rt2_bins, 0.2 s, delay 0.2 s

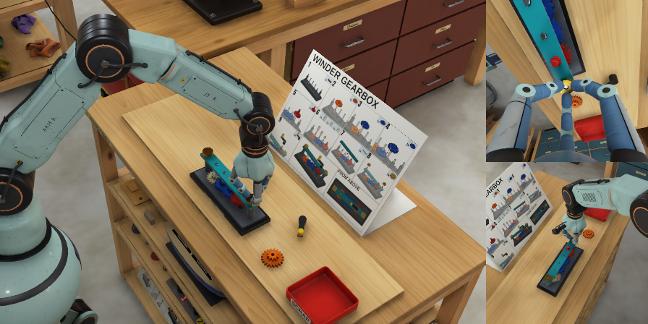R 437 -272 112, 0 1 -100, 51 -86 0, 14, tips 0 -14 144, 13 8 144, -14 8 144. Base. Camera -289 -1022 1222, 49 53 -69, 75 -66 2

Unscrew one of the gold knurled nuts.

0 128 128 128 128 127 220 255 128 128 128 128 128 128 128 128 128 128 128 128
